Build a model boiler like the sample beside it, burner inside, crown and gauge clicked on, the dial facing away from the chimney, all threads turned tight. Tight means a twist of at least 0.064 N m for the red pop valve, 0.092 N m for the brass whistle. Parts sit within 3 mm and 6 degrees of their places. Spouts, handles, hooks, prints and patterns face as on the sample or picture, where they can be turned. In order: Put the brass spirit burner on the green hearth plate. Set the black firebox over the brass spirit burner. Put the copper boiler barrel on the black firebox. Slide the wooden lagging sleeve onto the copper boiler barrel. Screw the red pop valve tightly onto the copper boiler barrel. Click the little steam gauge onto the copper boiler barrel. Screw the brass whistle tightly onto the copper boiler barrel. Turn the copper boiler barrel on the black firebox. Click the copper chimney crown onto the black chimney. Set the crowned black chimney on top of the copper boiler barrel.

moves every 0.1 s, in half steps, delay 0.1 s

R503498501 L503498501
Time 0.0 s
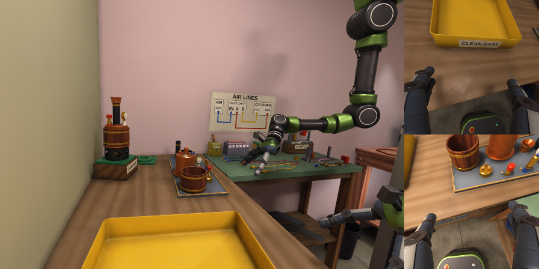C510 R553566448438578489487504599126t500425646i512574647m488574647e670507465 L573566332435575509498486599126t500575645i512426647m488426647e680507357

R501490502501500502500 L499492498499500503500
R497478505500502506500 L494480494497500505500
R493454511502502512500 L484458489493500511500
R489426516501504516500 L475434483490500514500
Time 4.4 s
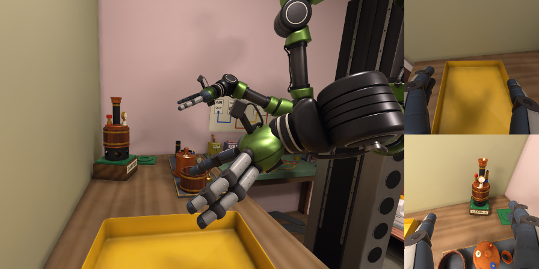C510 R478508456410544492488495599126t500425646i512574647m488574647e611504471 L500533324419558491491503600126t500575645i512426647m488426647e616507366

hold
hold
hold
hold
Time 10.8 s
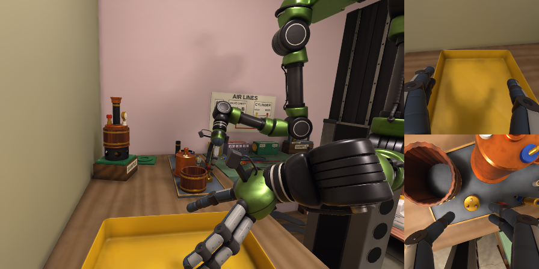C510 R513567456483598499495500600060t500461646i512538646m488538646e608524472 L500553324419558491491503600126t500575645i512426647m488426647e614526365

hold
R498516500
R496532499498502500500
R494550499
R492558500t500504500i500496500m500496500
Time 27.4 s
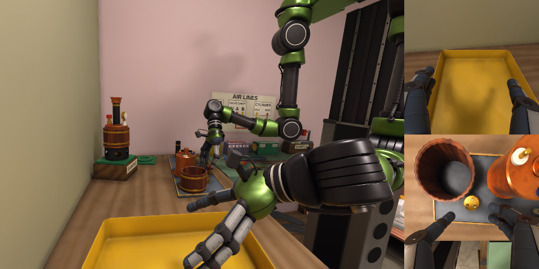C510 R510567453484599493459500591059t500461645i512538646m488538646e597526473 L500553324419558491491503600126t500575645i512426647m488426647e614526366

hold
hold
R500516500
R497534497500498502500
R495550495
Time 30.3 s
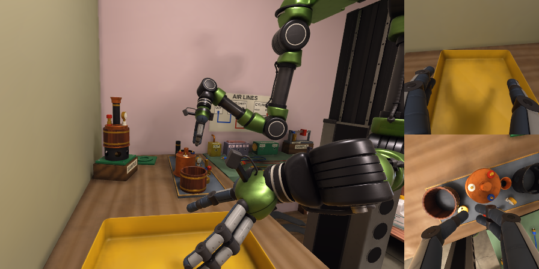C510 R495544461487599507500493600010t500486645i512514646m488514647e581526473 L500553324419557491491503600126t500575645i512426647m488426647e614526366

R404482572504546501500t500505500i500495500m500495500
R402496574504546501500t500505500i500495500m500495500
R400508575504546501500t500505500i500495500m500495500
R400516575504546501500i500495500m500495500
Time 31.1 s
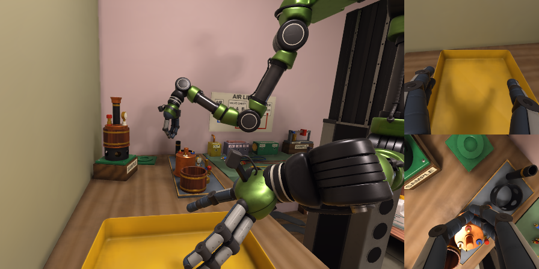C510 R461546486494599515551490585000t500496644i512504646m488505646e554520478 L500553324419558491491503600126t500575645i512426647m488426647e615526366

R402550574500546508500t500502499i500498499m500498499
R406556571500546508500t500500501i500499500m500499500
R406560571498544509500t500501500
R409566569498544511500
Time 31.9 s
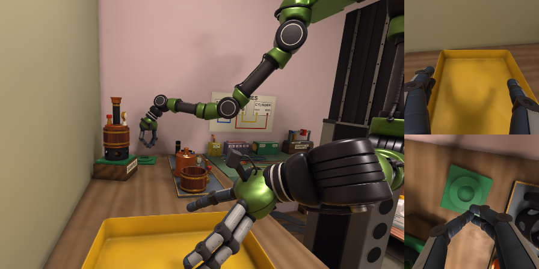C510 R429566510495599515587497549000t500496645i512505647m488505646e533508487 L500553324419558491491503600126t500575645i512426647m488426647e615526366

R474550522500520508500
R488534511501512506500
R497518503501506504500i500498499
hold
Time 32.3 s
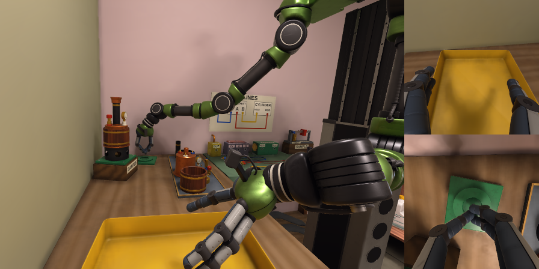C510 R424575514493599516592500538000t500496645i512504646m488505646e526502489 L500552324419558491491503600126t500575645i512426647m488426647e615526366

hold
R504498499
hold
hold
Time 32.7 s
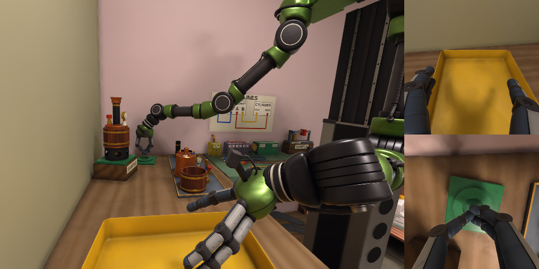C510 R424575514493598516593501538000t500496645i512504646m488505646e526502489 L500553324419558491491503600126t500575645i512426647m488426647e615526366

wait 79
R503496497
R509488494500496502500
R516476488501490504500
R530458479499482506500t500493501i500507501m500506501
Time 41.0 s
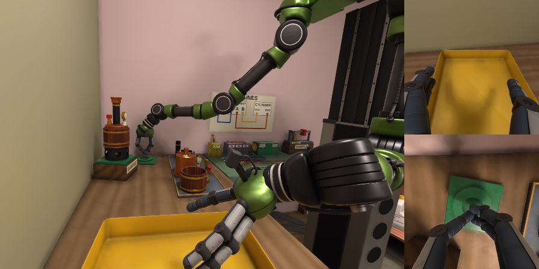C510 R425574513492598516592501539000t500496645i512504646m488505646e527503489 L500553324419558491491503600126t500575645i512426647m488426647e615526366

R546442469500474510500t500477502i500520502m500520502
R564430458503466512500t500472501i500525501m500530501
R576426449503460514500t500471500i500528500m500528500
R585426443505456513500
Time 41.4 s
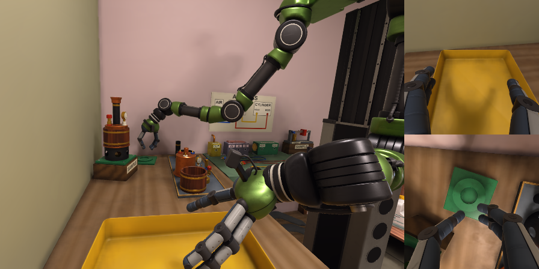C510 R432565508484598515585506553032t500474647i512523648m488525648e538511486 L500553324419558491491503600126t500575645i512426647m488426647e615526366

R591430440505456513500i500512499m500509499
R594436437507454513500i500505499
R597442434507454511500
R601448431509454510500
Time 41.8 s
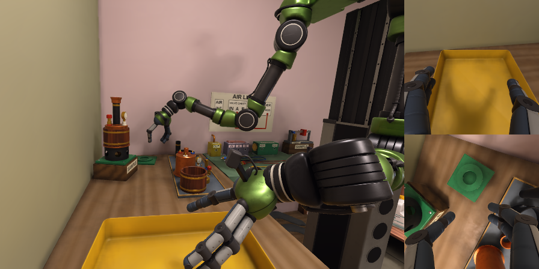C510 R447553498472595513568510573059t500461646i512538647m488538647e554520482 L500553324419557491491503600126t500575645i512426647m488426647e615526366

R602452429508454508500
R604458426510454506500
R606464426511454502500
R608474425509456496500
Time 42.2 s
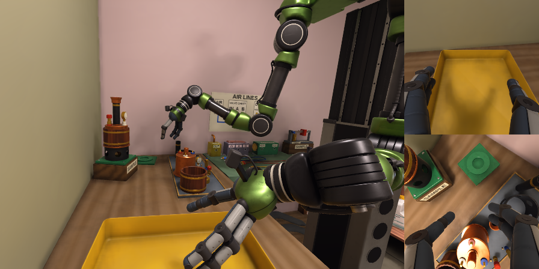C510 R463545486465593510546508589060t500461646i512538647m488538647e568524477 L501553324419557491491503600126t500575645i512426647m488426647e615526366

R606480426510456489500
R604490426509456486500
R602498427507456484500
R600510427506456482500
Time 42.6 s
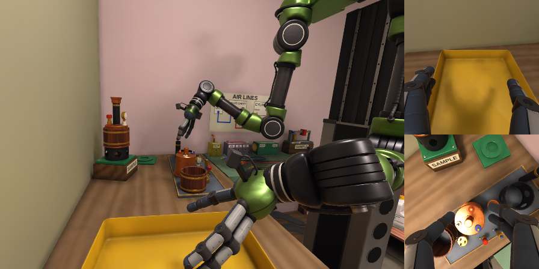C510 R481542473467594507522501598060t500461646i512538647m488538647e580526474 L501553324419557491491503600126t500575645i512426647m488426647e615526366

R598520430506456480500
R593534433503456479500
R586548439503458479500
R575568445501458477500
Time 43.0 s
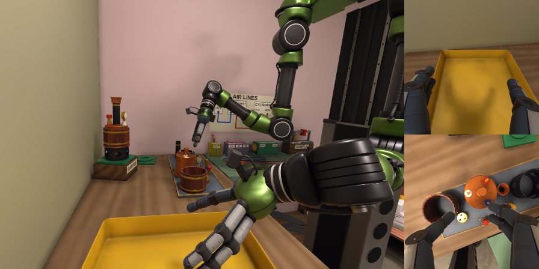C510 R497546461476597502496497600060t500461646i512538647m488538647e588526473 L501553324419557491491503600126t500575645i512426647m488426647e615526366

R563582454501458477500
R544588467499462480500
R528584479500466482500
R514568489499474488500
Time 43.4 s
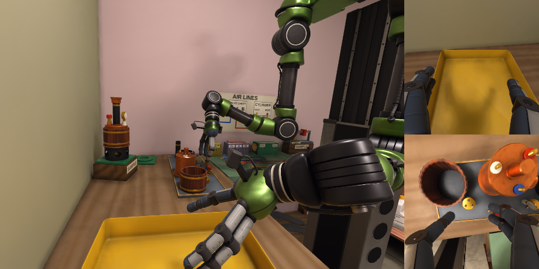C510 R507560454488599499473498596060t500461646i512538647m488538647e593526473 L501553324419557491491503600126t500575645i512426647m488426647e615526366

R507548494498482492500
R504526499499490496500
hold
hold
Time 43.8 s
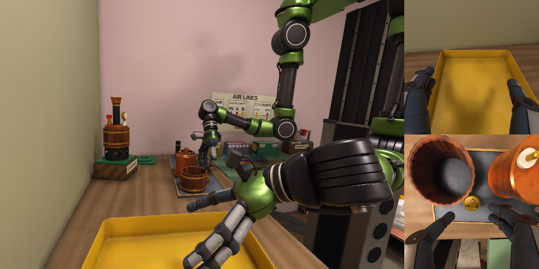C510 R509568452493600498463500593060t500461646i512538647m488538647e591526473 L500553324419558491491503600126t500575645i512426647m488426647e614526366

hold
R500518500
R498536500
R498552500
R498560500t500504500i500496500m500496500
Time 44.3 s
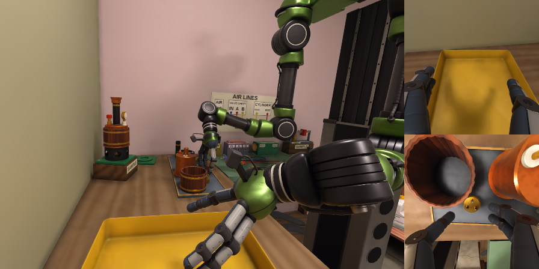C510 R508571453493600498463500593060t500461646i512538647m488538647e591526473 L501553324419557491491503600126t500575645i512426647m488426647e615526366

R498556499t500505500i500495500m500495500
R498548499500500500500t500505500i500495500m500495500
R500530500t500505500i500495500m500495500
Rt500505500i500495500m500495500
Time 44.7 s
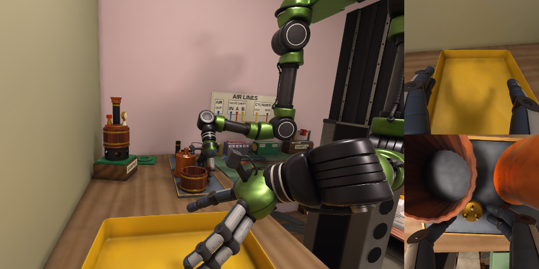C510 R508580452494600498463500593052t500465646i512534647m488534647e591526473 L500553324419558491491503600126t500575645i512426647m488426647e615526366

Rt500505500i500495500m500495500
Rt500506500i500495500m500495500
Rt500506500i500495500m500494500
Rt500501500i500495500m500494500
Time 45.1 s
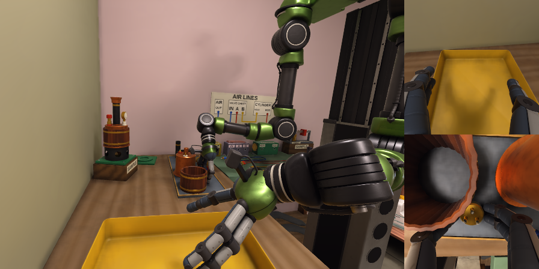C510 R508582452494600498463500593042t500470646i512529647m488529647e591526473 L500553324419557491491503600126t500575645i512426647m488426647e615526366

Rt500501500i500499500m500499500
Rt500508498i500495499m500495499
Rt500515495i500492497m500492497
Rt500519493i500488496m500487496
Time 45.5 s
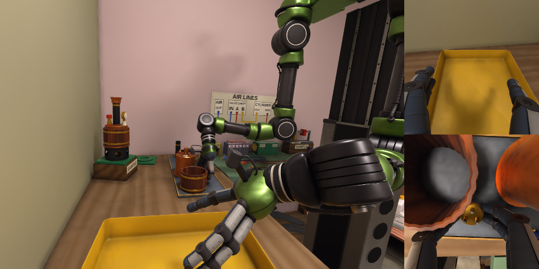C510 R508582452494600498463500593038t500471646i512527647m488527647e591526473 L500553324419558491491503600126t500575645i512426647m488426647e615526366

R500490500t500517494
R500474500t500516495i500486496m500486496
R500448500500502500500m500485496
R502420501500508502500
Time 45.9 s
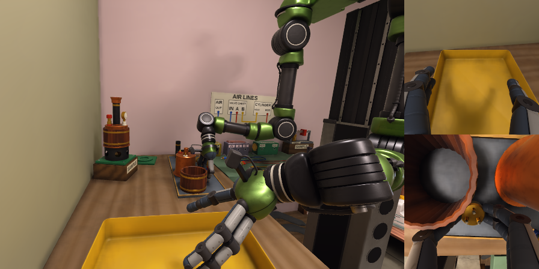C510 R507581452493600498463500593035t500474645i512527646m488527647e591526473 L500553324419558491491503600126t500575645i512426647m488426647e615526366

R499398504503518505500
R496390507504530509500
R485390514505538511500
R473394523505542513500
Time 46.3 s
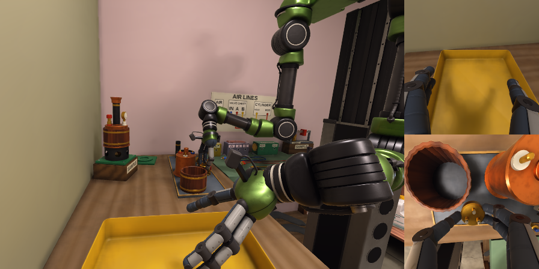C510 R507563453490599500474497596035t500474645i512527646m488527647e592526473 L500553324419557491491503600126t500575645i512426647m488426647e615526366

R457406535505544513500
R441420545503546514500
R428438554501546514500
R418456562499546515500
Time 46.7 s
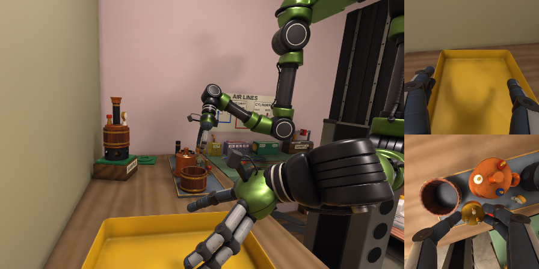C510 R500549458484599506496494600035t500474645i512527646m488527647e588526473 L501553324419557491491503600126t500575645i512426647m488426647e615526366

R413474568497546515500
R410490571495546514500
R408502571495546512500
R406514571494546510500
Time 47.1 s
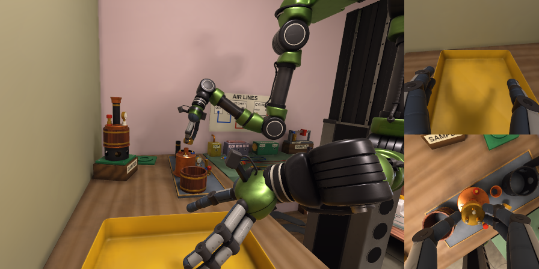C510 R485544469479597509524496597035t500474645i512527646m488527647e579526473 L500553324419558491491503600126t500575645i512426647m488426647e615526366

R404522574494546508500
R404528574491546504500
R404534572490546500500
R404540572489546498500
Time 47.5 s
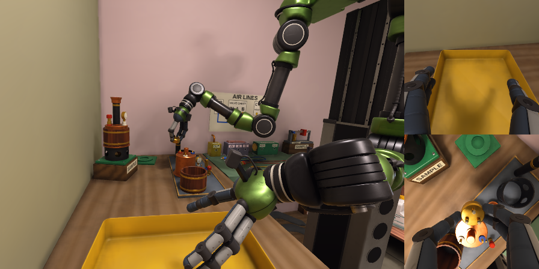C510 R469547481478597511549501587035t500474645i512527646m488527647e569525476 L500553324419558491491503600126t500575645i512426647m488426647e615526366

R404544572490546494500
R406548571490544492500
R407550569489544490500
R407554569491544490500t500515496
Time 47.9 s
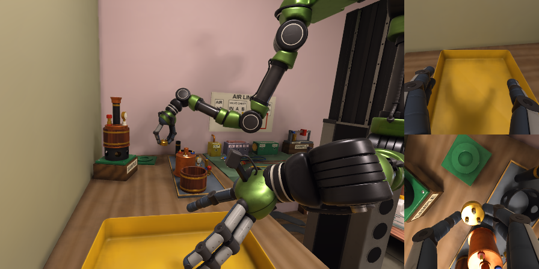C510 R452555493484598510570504571035t500474645i512527646m488527647e555521480 L500553324419558491491503600126t500575645i512426647m488426647e615526366

R409558567491546490500
R409564567492546492500
R414564563492544492500
R425562557494538493500
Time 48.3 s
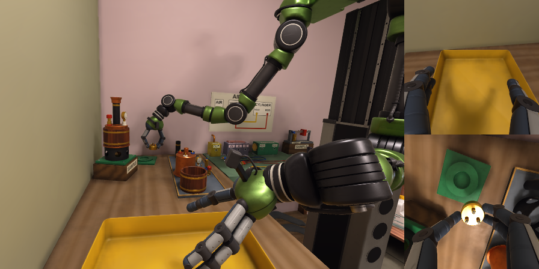C510 R436565505493600507587503550035t500474645i512527646m488527647e539512486 L500553324419558491491503600126t500575645i512426647m488426647e615526366

R442552542497530495500
R463542527499522496500
R481526515500514498500
hold
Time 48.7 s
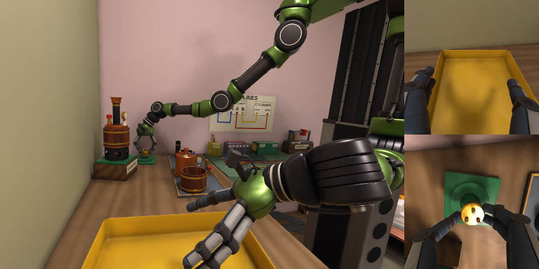C510 R425574513498600505595500532035t500474645i512527646m488526647e524500492 L500553324419558491491503600126t500575645i512426647m488426647e615526366

hold
hold
hold
hold
hold
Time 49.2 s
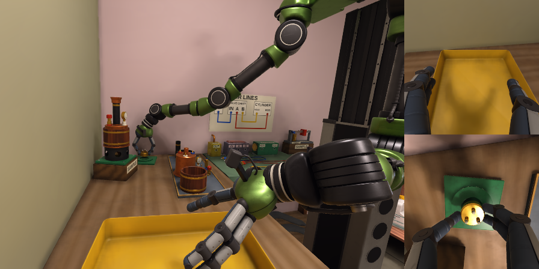C510 R424576514499600505596500529035t500474645i512527646m488526647e522497492 L500553324419558491491503600126t500575645i512426647m488426647e615526366

hold
R503496497
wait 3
R502500500500506500500
R502502500500514498500
R502506500500524498500
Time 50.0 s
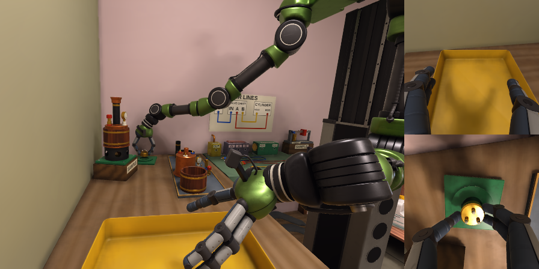C510 R424576514499600505596500528035t500474645i512527646m488526647e522497492 L500553324419558491491503600126t500575645i512426647m488426647e615526366

R502508500500528498500
R502512500500526498500
R502512500501520498500
R502512500
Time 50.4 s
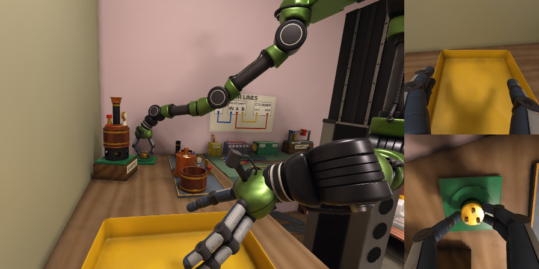C510 R424578514501600504599498514035t500474645i512527646m488526647e521496492 L500553324419558491491503600126t500575645i512426647m488426647e615526366

R504512499500506500500
hold
R504502499
hold
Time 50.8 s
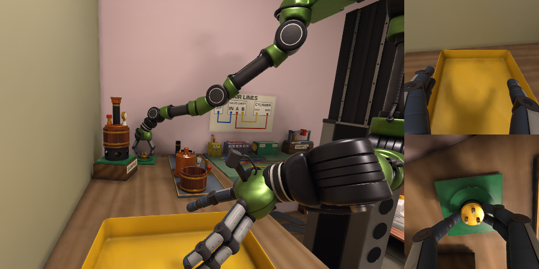C510 R424581514502600504600498509035t500474645i512527646m488526647e519495492 L500553324419558491491503600126t500575645i512426647m488426647e615526366

hold
hold
Rt500508498i500493498m500492498
R504496499t500501500i500499500m500500501
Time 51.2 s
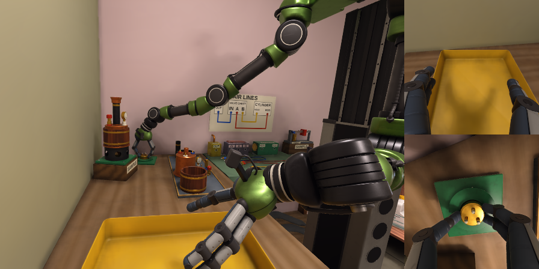C510 R424581514502600504600498509035t500474645i512527646m488526647e519494492 L500553324419558491491503600126t500575645i512426647m488426647e615526366

R504494499500504500500t500498500i500502500m500502500
R504494499498512500500t500498500i500503500m500503500
R504494499497520503500t500497500i500504500m500504500
R504496499495524503500t500501500i500499500m500498499
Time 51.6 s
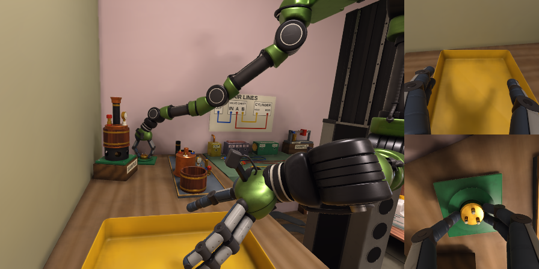C510 R424581514502600504600498506040t500471645i512529646m488528647e519495491 L500553324419558491491503600126t500575645i512426647m488426647e615526366

R504500501495524503500t500505499i500496500m500494499
R504504501497518503500t500508498i500493499m500492498
Rt500499500i500495500m500499500
Rt500502500i500499500m500499500
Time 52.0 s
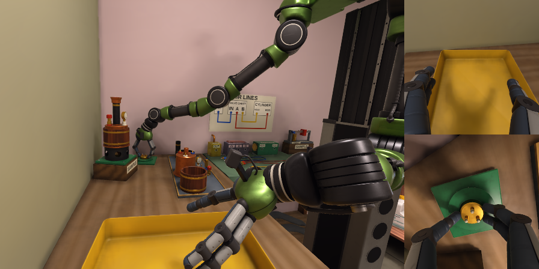C510 R424581514501600501600500493038t500472645i512528646m488527646e520496491 L501552324419557491491503600126t500575645i512426647m488426647e615526366

R504502499500502500500t500505499i500497499m500496499
Rt500507498
R504500499i500496499
Rt500506499
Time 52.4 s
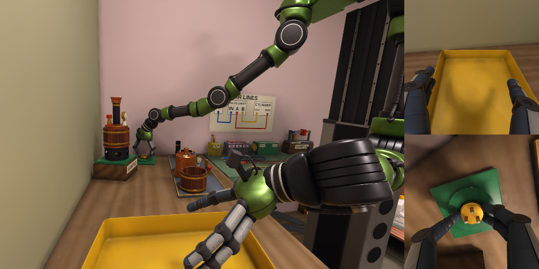C510 R424581514500600501600500491037t500472645i512527646m488527646e521496491 L501553324419557491491503600126t500575645i512426647m488426647e615526366

Rm500495499
hold
R504500499500496500500
R504500499500492500500
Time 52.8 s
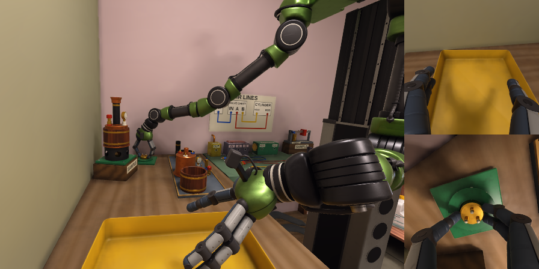C510 R424581514500600501600500491037t500472645i512527646m488527646e521497491 L500553324419557491491503600126t500575645i512426647m488426647e615526366

R504500499500484500500
R504500499500476500500
R504500499500470500500
R504500499500466500500
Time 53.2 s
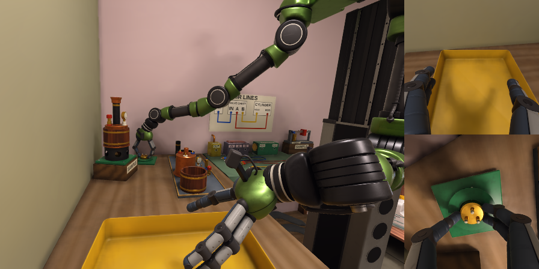C510 R424581514500600501600500501037t500473645i512527646m488527646e520496492 L500553324419557491491503600126t500575645i512426647m488426647e615526366

R504500499500470500500
R504500499500476500500
R504500499500484500500
R506500499500490500500
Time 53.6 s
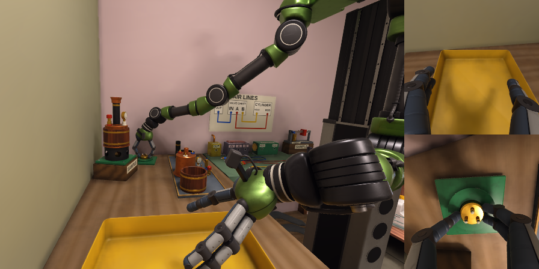C510 R424581514500600501599500517037t500473645i512527646m488526646e519494493 L501553324419557491491503600126t500575645i512426647m488426647e615526366

hold
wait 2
Rt500504500i500497500m500497500
R504498499t500501500i500499500m500499500
R504484499t500499500i500501500m500501500
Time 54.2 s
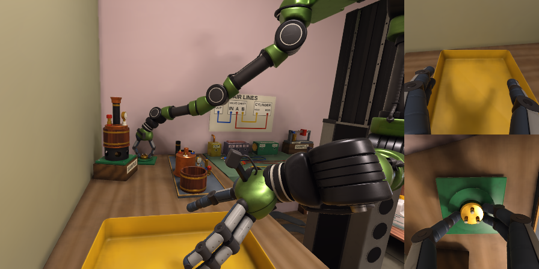C510 R424581514500600501598500519037t500472645i512527646m488527646e519494494 L500552324419557491491503600126t500575645i512426647m488426647e615526366

R504466499500498500500
R508438498503492503500t500499500i500502500m500502500
R516416496508486506500t500495500i500506500m500506500
R539406493514476509500t500486500i500514500m500514500
